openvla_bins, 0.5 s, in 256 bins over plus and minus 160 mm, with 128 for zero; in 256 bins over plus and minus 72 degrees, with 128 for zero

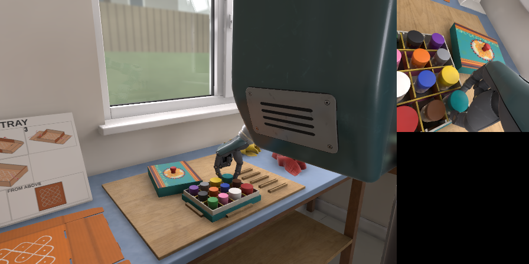R 97 145 856, 0 97 25, -99 -5 16, 20, tips 15 22 124, 15 70 125, 7 44 63, -10 42 56, -22 41 51. Base. Camera 422, -1 -97 -26

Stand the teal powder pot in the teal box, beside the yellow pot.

128 125 128 128 128 128 73 127 117 129 127 140 130 128 128 130 128 128 129 128 128 128 128 128 128
